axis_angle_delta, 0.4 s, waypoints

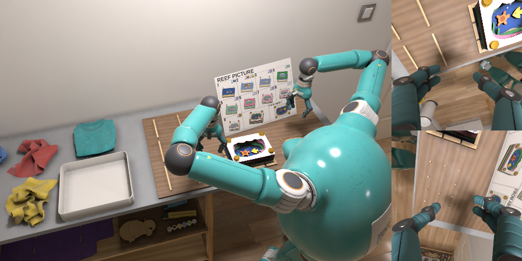R 301 -303 185, -2 2 -100, 98 -19 -2, 59, tips 0 -39 145, 12 37 146, -12 38 147. L 421 154 197, 0 0 -100, -80 -60 0, 60, tips 0 39 145, 12 -38 147, -12 -38 147. Base. Camera -181 785 1174, 52 -48 -71, -70 -71 -4

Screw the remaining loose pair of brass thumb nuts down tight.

done
